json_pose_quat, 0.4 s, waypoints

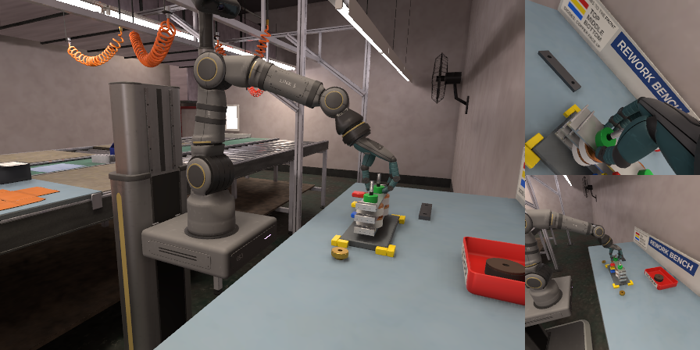R 482 66 93, 0 0 -100, 100 0 0, 23, tips 11 19 104, 18 55 106, 3 55 106. Base. Camera 582 -698 258, -45 87 -19, 89 46 0
{"arm": {"position": [0.482, 0.066, 0.093], "rotation": [0.001, -0.705, -0.709, -0.002], "gripper": 0.023, "thumb": [0.011, 0.019, 0.104], "index": [0.018, 0.055, 0.106], "middle": [0.003, 0.055, 0.106]}, "base": [0.000, 0.000, 0.000]}

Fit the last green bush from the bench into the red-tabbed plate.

{"arm": {"position": [0.483, 0.066, 0.106], "rotation": [0.001, -0.705, -0.709, -0.001], "gripper": 0.042, "thumb": [0.012, 0.011, 0.104], "index": [0.018, 0.069, 0.105], "middle": [0.003, 0.066, 0.105]}, "base": [-0.001, 0.000, 0.001]}
